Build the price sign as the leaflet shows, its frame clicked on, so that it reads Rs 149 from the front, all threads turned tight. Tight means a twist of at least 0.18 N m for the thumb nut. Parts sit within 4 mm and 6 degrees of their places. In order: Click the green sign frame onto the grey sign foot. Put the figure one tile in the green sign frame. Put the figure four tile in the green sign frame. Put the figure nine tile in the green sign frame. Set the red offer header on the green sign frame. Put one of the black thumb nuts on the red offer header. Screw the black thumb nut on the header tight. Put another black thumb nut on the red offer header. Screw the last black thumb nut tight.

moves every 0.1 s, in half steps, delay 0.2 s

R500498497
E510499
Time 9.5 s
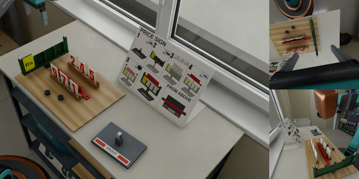C546 R403697538500600500425500566110

E535498
E565496
E585494
E584494
E561496
hold
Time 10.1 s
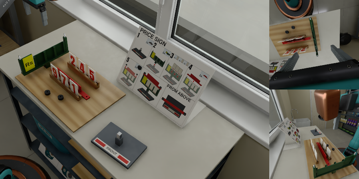C546 R403697538500600500425500566110

hold
hold
hold
hold
hold
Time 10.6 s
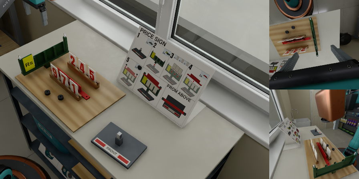C546 R403697538500600500425500566110

R499520498506500495485
R500546497512502489461
R500576497520504483500
R500596497524504479476
R501608499527504476500
R501610499528504474500
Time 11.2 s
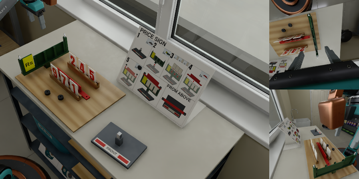C546 R403706538507600507426500567060

R501608499528504474500
R501602499528504477500
R501588499520502484500
R499568499513500490500
R499540499506500494500
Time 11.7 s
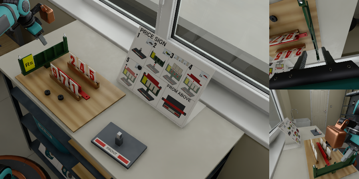C546 R403730539525594525428500570050

hold
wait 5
R500496497
hold
hold
hold
